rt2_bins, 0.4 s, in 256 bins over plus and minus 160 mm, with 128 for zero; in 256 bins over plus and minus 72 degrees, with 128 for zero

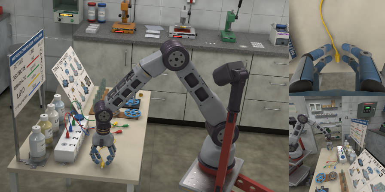R 752 279 26, 2 -7 -100, -92 -38 1, 25, tips 19 -21 146, 18 20 146, -18 21 146, -18 -21 146. Base. Camera -1 1514 1025, 38 -82 -42, -89 -45 7

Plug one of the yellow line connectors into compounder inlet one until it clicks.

0 128 128 121 128 128 128 232 128 135 128 128 123 128 128 122 128 128 134 128 128 128 128
